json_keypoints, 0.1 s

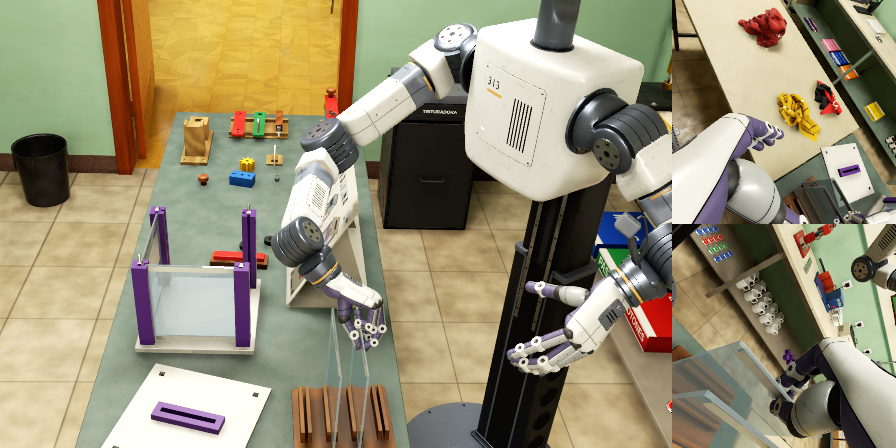R 506 102 196, 13 40 -90, -89 46 7, 0, tips 15 40 123, 23 51 126, 7 52 124, -10 40 59, -21 40 53. L 428 381 422, 36 -79 -49, -72 -57 39, 96, tips 15 12 123, 21 -106 124, 4 -106 125, -13 -107 122, -28 -104 102. Base. Camera 1145 944 1134, -47 -70 -54, -85 53 5
{"right": {"points": [490.3, 53.7, 305.0, 515.2, 97.6, 195.7, 497.5, 106.8, 197.2], "thumb": [15.3, 39.6, 123.3], "index": [23.4, 51.2, 125.6], "middle": [6.5, 52.1, 124.5], "ring": [-9.5, 40.5, 58.7], "little": [-21.2, 40.0, 53.2]}, "left": {"points": [384.4, 476.6, 480.7, 386.0, 348.3, 444.9, 469.7, 414.4, 399.4], "thumb": [15.1, 12.0, 123.1], "index": [21.1, -105.7, 124.2], "middle": [4.0, -106.2, 125.3], "ring": [-12.6, -106.9, 121.5], "little": [-28.2, -104.4, 102.2]}, "base": [0.0, 0.0, 0.000]}

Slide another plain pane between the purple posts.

{"right": {"points": [490.3, 53.7, 328.0, 515.2, 97.6, 218.7, 497.5, 106.8, 220.2], "thumb": [23.0, 84.9, 91.0], "index": [16.2, 24.3, 110.3], "middle": [3.5, 29.2, 108.6], "ring": [-9.6, 41.3, 57.2], "little": [-21.0, 40.6, 52.4]}, "left": {"points": [383.9, 476.7, 480.8, 385.5, 348.3, 445.0, 469.3, 414.5, 399.5]}, "base": [0.0, 0.1, 0.001]}
